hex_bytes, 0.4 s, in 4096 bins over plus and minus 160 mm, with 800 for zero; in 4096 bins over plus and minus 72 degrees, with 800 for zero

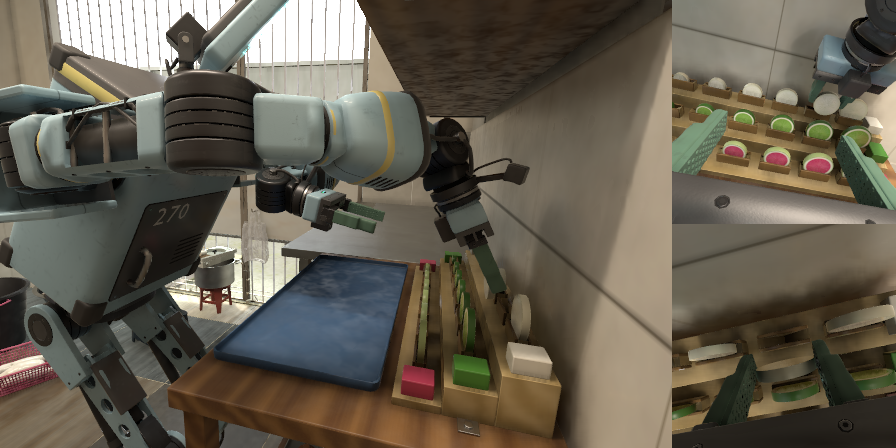R 241 178 499, 46 88 -12, -27 1 -96, 51. L 74 126 640, 94 21 -26, -26 0 -96, 100. Base. Camera 310, 1 21 98, 100 -3 0

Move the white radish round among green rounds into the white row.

90A7FD88F8008008008C980080080080080080017A800800800
